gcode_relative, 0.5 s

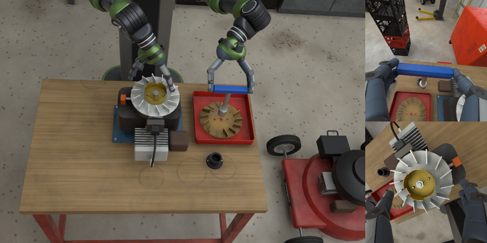R 464 28 253, 20 3 -98, -42 -90 -12, 126, tips 0 -76 145, 12 75 146, -12 74 146. L 569 264 374, 82 1 -57, 1 -100 0, 104, tips 0 59 145, 12 -62 147, -12 -62 147. Base. Camera 1284 -2 1319, -53 10 -84, 3 99 10

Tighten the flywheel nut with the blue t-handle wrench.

T1 G91 G1 X-18.6 Y-21.1 Z5.2 A-1.3 B-10.7 C16.4 S126.1
T2 G91 G1 X-22.2 Y-51.9 Z1.5 A-0.1 B0.1 C-3.8 S88.6
